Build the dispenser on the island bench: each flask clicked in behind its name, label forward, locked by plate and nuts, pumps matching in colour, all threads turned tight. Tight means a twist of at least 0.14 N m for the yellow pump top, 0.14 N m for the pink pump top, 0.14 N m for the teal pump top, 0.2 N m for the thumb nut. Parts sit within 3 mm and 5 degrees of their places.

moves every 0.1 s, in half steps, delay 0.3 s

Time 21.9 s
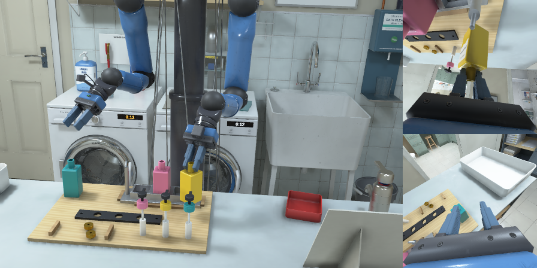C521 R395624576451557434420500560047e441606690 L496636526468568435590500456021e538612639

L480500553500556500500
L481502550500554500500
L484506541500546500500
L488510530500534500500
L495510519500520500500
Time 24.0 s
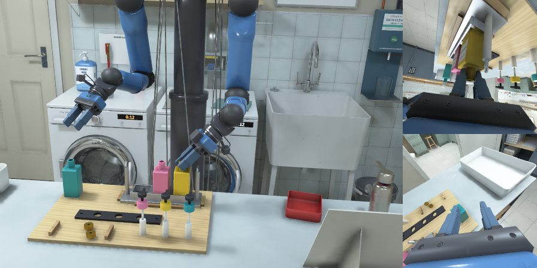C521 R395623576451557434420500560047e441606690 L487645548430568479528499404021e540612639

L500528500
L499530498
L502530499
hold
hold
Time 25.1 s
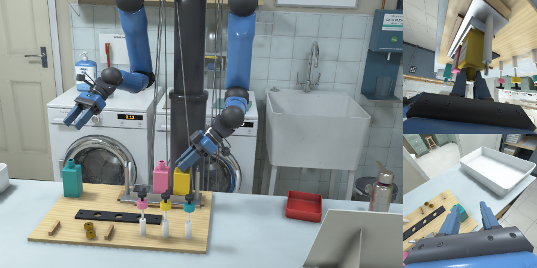C521 R395623576453558434420504560047e442607690 L487646548429567479528500404021e540613639

R502472478487516432500 L501496502
R499478464488520425500 L503492501
R495488453494520423500 L504488500499500498500
R492498447500522421500 L513480501496502495500
R492504447504524421500 L525470503489504489500
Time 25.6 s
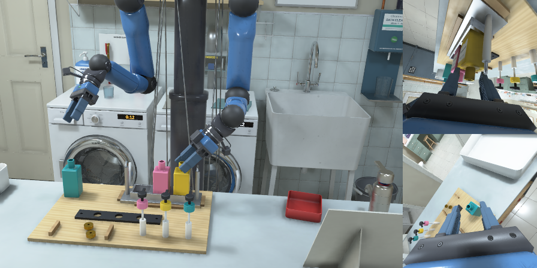C521 R396616573473567431437542565047e444610678 L488645548430568479529499404046e540613639

R495514455509524424500 L542466509478508481500
R500524466515524423500 L561466513467512470500
R503536480522524423500 L579472517457516456500
R505546490526524423500 L594478515449522447500
R507554497531522426500 L603482516448526438500
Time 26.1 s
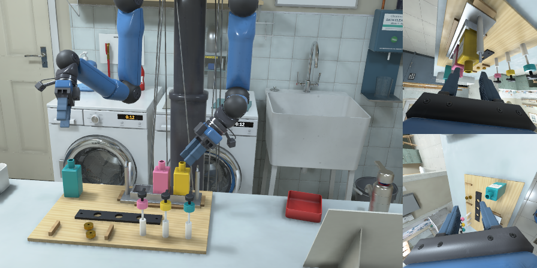C521 R394617559512573433496568574047e430613653 L494639549435572474525488404046e540613642

R509558501534520433500 L605484515452528431500
R508550503532518445500 L605484517456528425500
R506540504528514455500 L608484518462528423500
R503526503521508471500 L609482520471528419500
R503514503512504482500 L609480520476526415500
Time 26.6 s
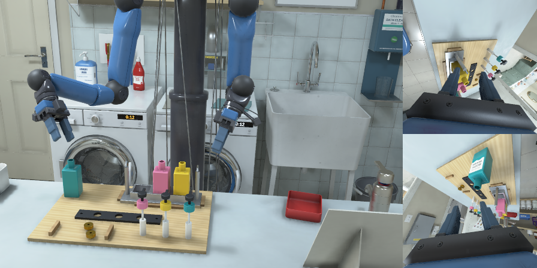C521 R395630556550567445551528581047e420611643 L519633553467580450486444419046e541613658

R503508501 L606480519482524415500
R500502500 L602480521490520418500
L586480518493516427500
L568484515497512441500
L549490509499506458500
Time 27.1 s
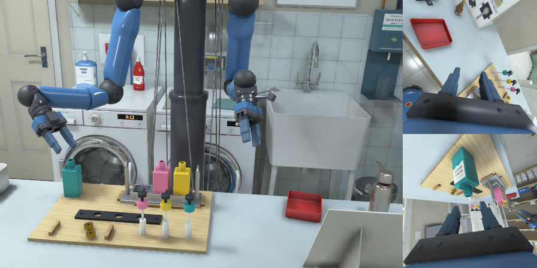C521 R396636557563561452561500579047e416610640 L551627559516570431423465447046e540608677

L530494506499504475500
L514498503499502487500
hold
L500500500
hold
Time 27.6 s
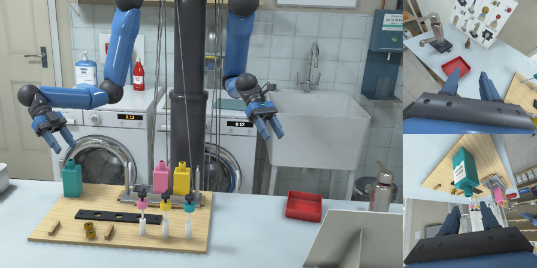C521 R396636557563561452561500579047e416610640 L565623562537558427411499455046e539606683

R500502500
R504508499
R509516495
R515530490502500499500
R519540488
R517540489
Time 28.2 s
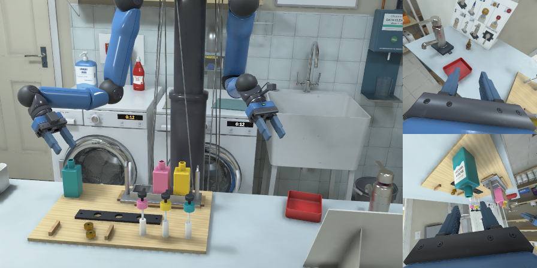C521 R397637556563561452561500579047e417610640 L566623562537557427411500454046e539606683

R513536491
R509524495
R504512499
R500504500
R500502500
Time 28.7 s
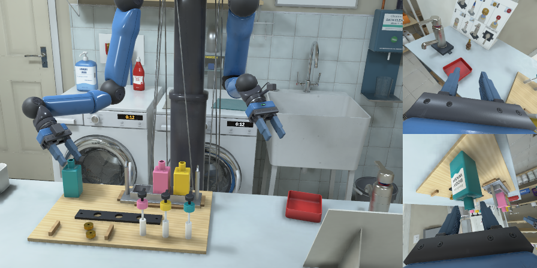C521 R401647553563561452561500580047e418610640 L566623562537557427411500454046e539606683

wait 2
R500498500500500500460
R500498500500500500460
R500500500500500500460
R500500500500500500460
hold
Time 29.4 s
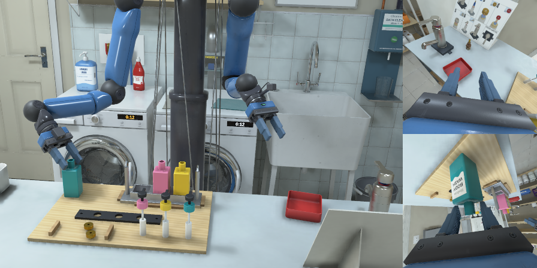C521 R401648553563561452561500579046e418610640 L566623562537557427411500454046e539606683

hold
R500498500
R500492500500502500500
R500482500497506499500
R499468498498516501500
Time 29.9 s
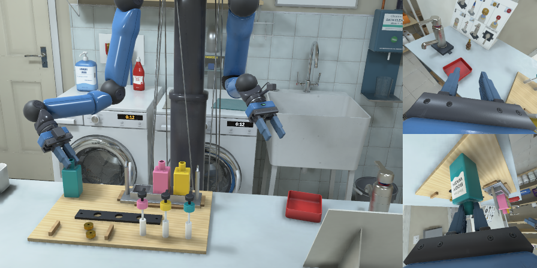C521 R401649553563561452561500579021e418610640 L566623562537557427411500454046e539606683

R503456497500528500500
R518452491500540500500
R532456483500550500500
R551472476500554500500
R564486471499556498500
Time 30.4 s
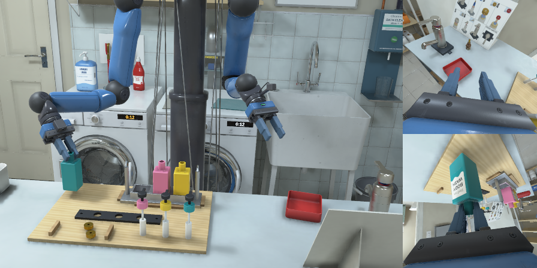C521 R402641552554561442573500568021e422611644 L565623562537557427411500454046e539606683

R569496469497556499500
R570500471498554501500
R566500472500550500500
R563500474499546498500
R561500474499546498500
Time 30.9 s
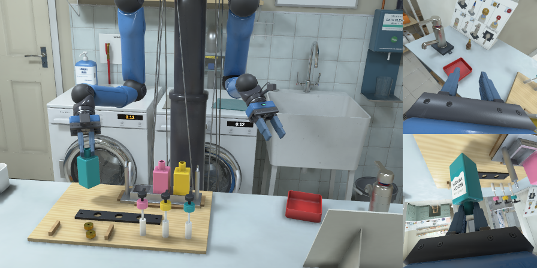C521 R418636545518561423597500523021e436613662 L566624562537557427411500454046e539606683

R563500474500546500500
R565500473500548500500
R568498472500552500500
R571498473500556500500
R565498490499550498500
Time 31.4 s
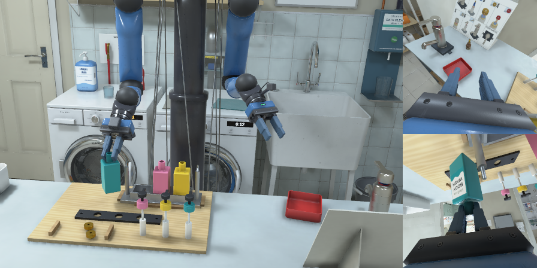C521 R435636538483561423598500478021e433613662 L565623562537557427411500454046e539606683

R555498515499540498500
R538500543500526500500
R523500564500514500500
R510506565
R502508551
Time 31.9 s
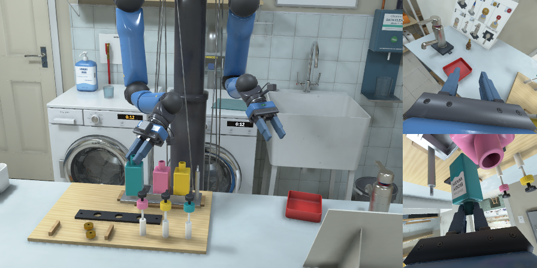C521 R453635536451561437579500439021e442611642 L566624562537558427411500454046e539606683

R500510528
R502510510
hold
hold
hold
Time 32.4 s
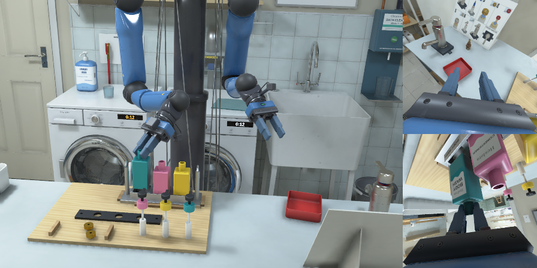C521 R455637549449561439577500436021e439612649 L565623562537557427411500454046e539606683

hold
hold
hold
R498504501500502500500
R498508501
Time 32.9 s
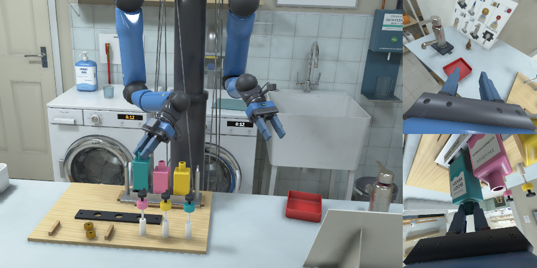C521 R455638549449561439577500436021e439612649 L566623562537557427411500454046e539606683

R501514502
R501522502
R498528501
R498530501
R500526500
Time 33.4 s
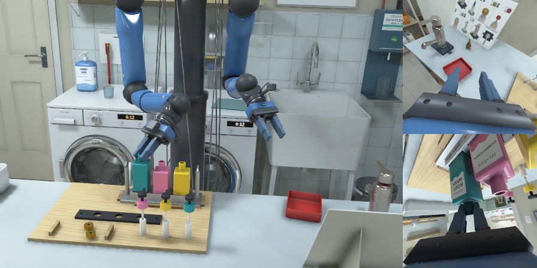C521 R455641549448561440576500435021e439612649 L566624562537557427411500454046e539606683

R500518500
R501520502
R498524501
R497528499
R497530499
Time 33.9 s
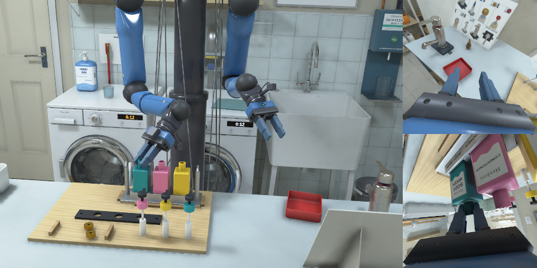C521 R455645549448560439576500435021e439612649 L566623562537557427411500454046e539606683

R497530499
hold
hold
R498514501505498496540
R498502501505498496540
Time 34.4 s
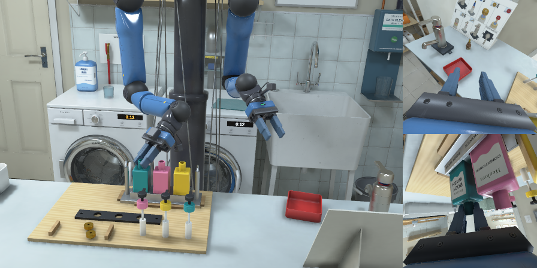C521 R455646549448559439576500435021e439612649 L566623563537557427411500454046e539606683

R498498501504500499540
R499498503502500499540
R501498502501500497533
R501496502
R501490502
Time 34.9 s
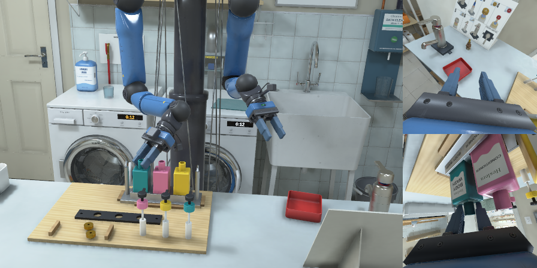C521 R455646549448560439576500435036e439613650 L566624562537557427411500454046e539606683

R503486503
R504476500502500493500
R503464497501502485500
R496460484501506470500
R490464468504510455500
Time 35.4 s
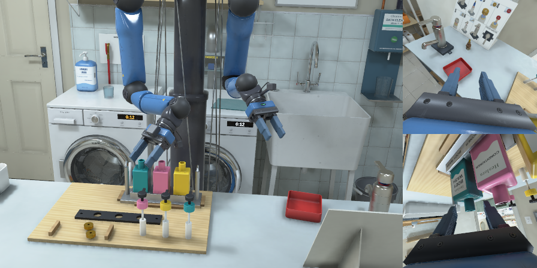C521 R456642550450562440576498435062e439613650 L566623562537557427411500454046e539606683

R480474448509516439500
R473486431513518428500
R470498422518522424500
R471510419524526422500
R475524430531528424500
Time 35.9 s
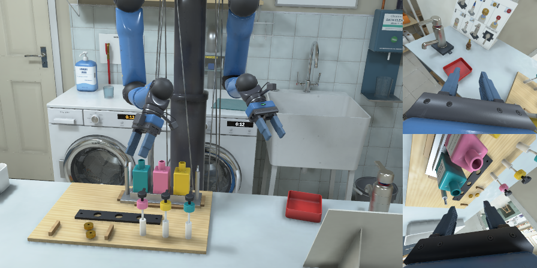C521 R453634541474581447563473427062e440612644 L566623562537557427411500454046e539606683

R481538445535528429500
R488552464539526434500
R497564480542524441500
R502566489539520451500
R504560494534516459500
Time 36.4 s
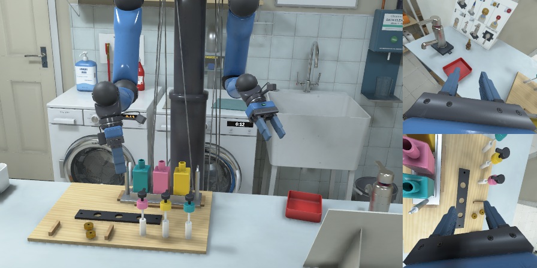C521 R445642521531592475513470406062e431603615 L566623562537557427411500454046e539606683

R504548499527512470500
R503534501521508481500
R503520501511506489500
R501506504505502496500
R501500502
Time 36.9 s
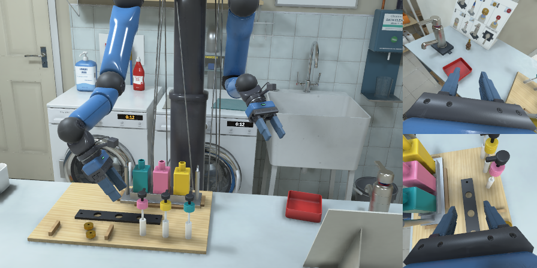C521 R445656519559581493493497400062e424594602 L566623562537557427411500454046e539606683

hold
hold
R501506502 L500504500
R501518502e501520504 L500518500e500518500
R500534500e501538502 L500534500e500536500
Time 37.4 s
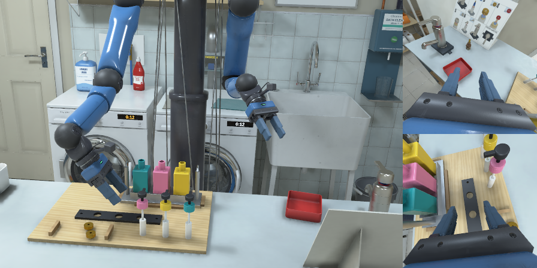C521 R446658519561579496492501400062e423590598 L566623562537557427411500454046e539606683

R500544500e500544500 L500544500e500544500
R499544498e500542500 L500544500e500542500
R500538500e501544502 L500538500e500542500
R500524500e501534504 L500524500e499532498
hold
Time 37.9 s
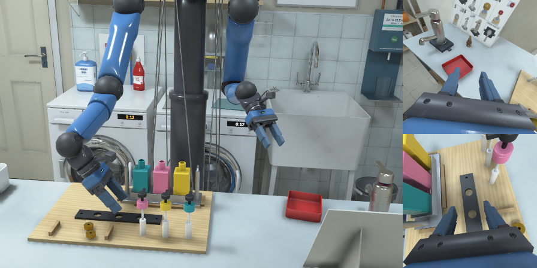C521 R446667520561579496492501400062e423599598 L566633562537557427411500454046e539615683

hold
hold
hold
hold
R500504500
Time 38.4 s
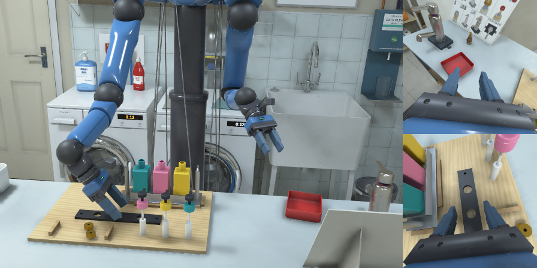C521 R446670519561579495492501400062e423603598 L566636562537557427411500454046e539619683

R500508500
R500512500
R501514502
R501514502497500499500
R502510499
R501504502500502500500
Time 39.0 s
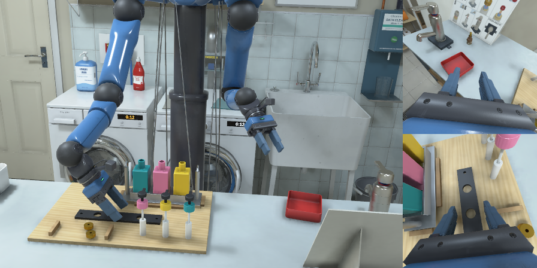C521 R446672519561579495492501400062e423603598 L566636562537557427411500454046e539619683

hold
hold
R500500500
hold
R500500500500500500460
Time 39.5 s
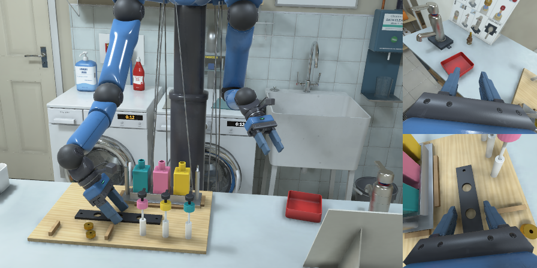C521 R446674520561579494491500400062e423603598 L566636562537557427411500454046e539619683

R500500500500500500460
R500500500500500500460
hold
R500498500500500500460
R500498500500500500460
R500500500500500500490
R500500500500500500490
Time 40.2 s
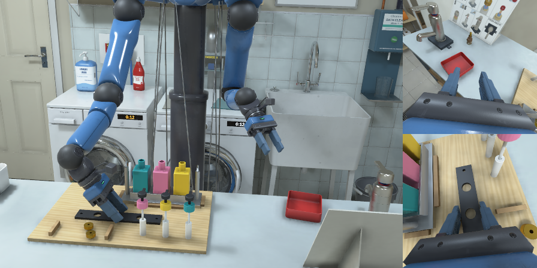C521 R446674520561579494491500400043e423603598 L566636562537557427411500454046e539619683

R500498500500500500490
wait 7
R500490500e499488498 L501490502e500488500
R501472502e499472498 L501472502e500472500
R501458502e500460500 L500458500e500460500
R499454503e501458502 L500454500e499458498
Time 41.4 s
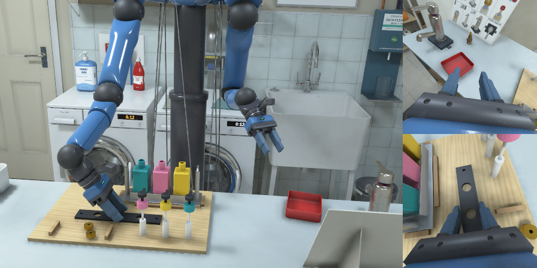C521 R446674519561579494491500400043e423603597 L566636562537557427411500454046e539619683

R500456500e500458500 L501458502e500458500
R500466500e499460496 L501468502e501462502
R500482500e499476496 L500484500e501478502
hold
hold
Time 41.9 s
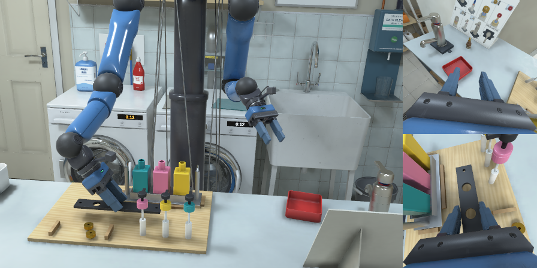C521 R446664520561579494491500400043e423593598 L566626562537557427411500454046e539609683

hold
hold
R501490502500498500500
R504478505
R510462509
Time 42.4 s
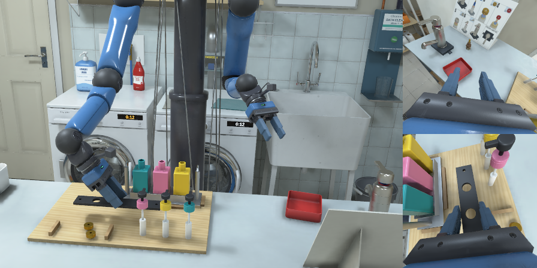C521 R446662519561579495491500400043e423590597 L566624562537557427411500454046e539606683

R514446514
R522428524
R531418531
R541428540
R548444548
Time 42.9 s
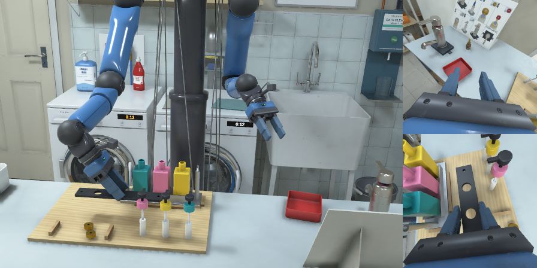C521 R448654521561579495492500400043e425594602 L566624562537557427411500454046e539606683

R556464558
R566482565
R569494568
R566500567
R552504553
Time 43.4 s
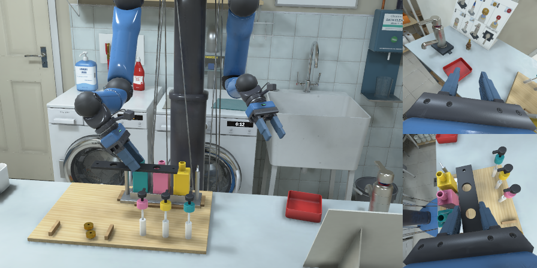C521 R459637533561579495492500400043e430603615 L566624562537557427411500454046e539606683

R536506538
R519504521
R507504508
hold
hold
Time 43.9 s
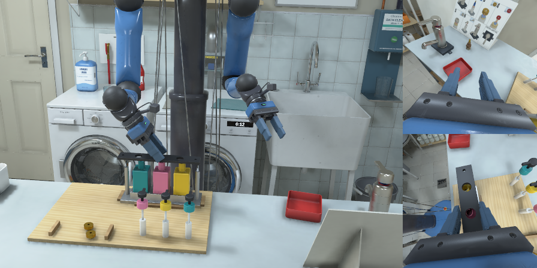C521 R475637549561579495492500400043e435609630 L566624562537557427411500454046e539606683

hold
hold
R500502500
R499504498
R499504498501500502500
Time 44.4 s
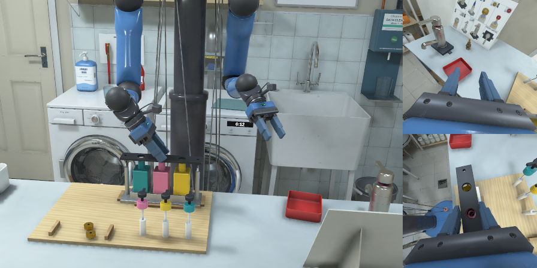C521 R476638550562579495492500400043e435609631 L566624562537557427411500454046e539606683

R499504498
R500506500
R501506502
R501506502
R500510500500502500500
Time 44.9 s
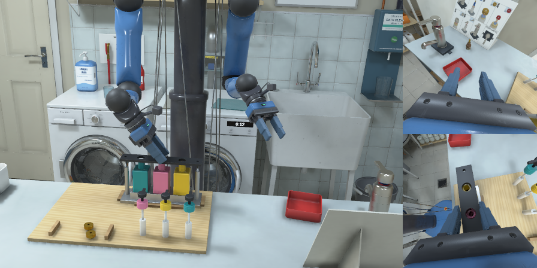C521 R476640549561579495492500400043e435609630 L566624562537557427411500454046e539606683

R500514500
R500500500500500500500
hold
hold
hold
